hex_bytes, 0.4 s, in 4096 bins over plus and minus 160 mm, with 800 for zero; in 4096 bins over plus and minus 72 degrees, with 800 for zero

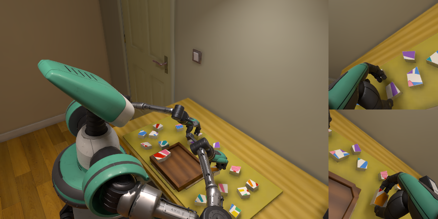R 218 847 779, 1 100 -1, 88 0 47, 37, tips 15 21 125, 24 74 125, 6 73 125, -10 41 60, -21 40 55. L 144 867 1044, 0 100 -1, -73 -1 -68, 50, tips 15 -14 125, 24 -79 126, 6 -79 125, -10 -40 66, -21 -39 60. Base. Camera 947, -1 55 83, 100 2 0

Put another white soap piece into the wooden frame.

C3B48C7F6800800800C467F98137FB80080080080080D8078008008008008008008097DE8177FB80A7CB7AC800800800800800800800800800800800800800800800800800800
